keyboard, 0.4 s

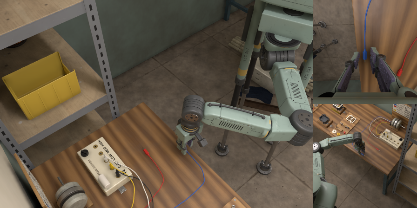R 73 1001 626, -5 100 7, -81 0 -59, 28. Camera 1042, -3 77 64, 100 4 0

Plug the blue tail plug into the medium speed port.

> d1 f17 s2
